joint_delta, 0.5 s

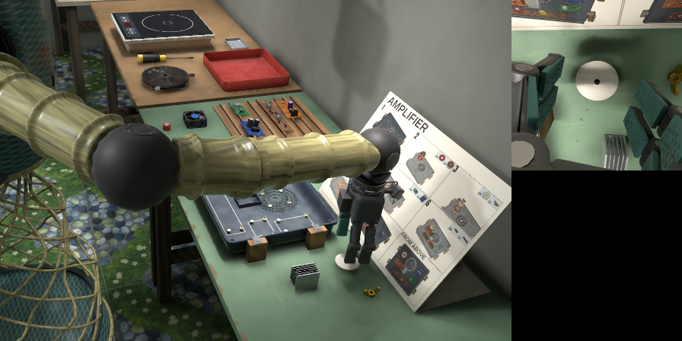R joints 101 58 67 86 98 77 -147, 810 -471 59, 0 2 -100, -14 -99 -2, 72. Torso joints 601. Base. Camera 365 -1292 822, 22 80 -55, 98 -21 8

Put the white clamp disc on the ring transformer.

R494499494502491488519500 B500500500
